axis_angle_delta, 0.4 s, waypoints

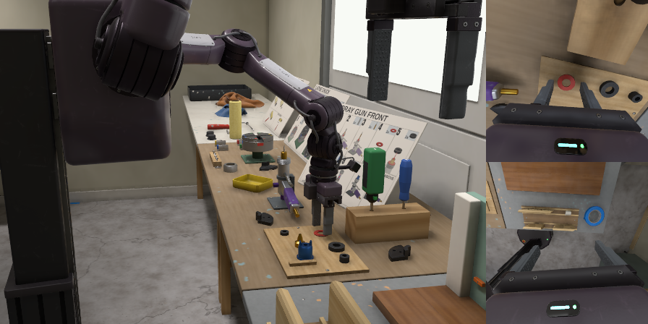R 304 -531 441, 0 0 -100, 0 -100 0, 110. L 529 110 31, 0 0 -100, 0 -100 0, 52. Base. Camera 7 -950 505, 28 93 -26, 96 -29 -1

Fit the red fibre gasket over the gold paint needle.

right position: 0.0 0.0 0.0; rotation: -0.67 -0.74 -0.05 0.1
left position: 0.0 0.1 -0.1
base: 0.0 0.0 0.0
